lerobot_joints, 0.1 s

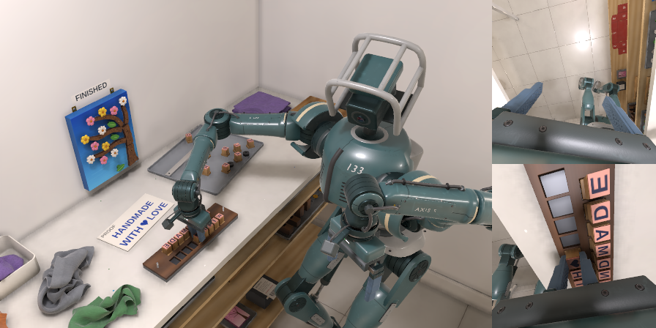R joints 89 40 -100 89 -87 89 23, 478 -222 840, -15 -8 -99, 42 -91 1, 21. L joints -9 129 32 98 131 -100 26, 369 348 1164, 0 0 -100, 0 -100 0, 110. Torso joints 332. Base. Camera 866 833 1927, -38 -71 -59, -88 48 -1
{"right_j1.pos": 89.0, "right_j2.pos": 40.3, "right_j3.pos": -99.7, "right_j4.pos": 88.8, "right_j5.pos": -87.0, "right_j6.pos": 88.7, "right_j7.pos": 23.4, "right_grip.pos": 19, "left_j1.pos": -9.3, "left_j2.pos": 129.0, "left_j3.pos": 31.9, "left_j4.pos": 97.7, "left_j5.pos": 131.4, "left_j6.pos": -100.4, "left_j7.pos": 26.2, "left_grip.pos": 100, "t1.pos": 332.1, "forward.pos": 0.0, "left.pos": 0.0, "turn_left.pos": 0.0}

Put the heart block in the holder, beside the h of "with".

{"right_j1.pos": 88.8, "right_j2.pos": 40.3, "right_j3.pos": -99.7, "right_j4.pos": 88.6, "right_j5.pos": -86.7, "right_j6.pos": 88.6, "right_j7.pos": 23.1, "right_grip.pos": 30, "left_j1.pos": -9.3, "left_j2.pos": 129.0, "left_j3.pos": 31.9, "left_j4.pos": 97.7, "left_j5.pos": 131.5, "left_j6.pos": -100.5, "left_j7.pos": 26.1, "left_grip.pos": 100, "t1.pos": 331.9, "forward.pos": -0.2, "left.pos": 0.0, "turn_left.pos": 0.0}
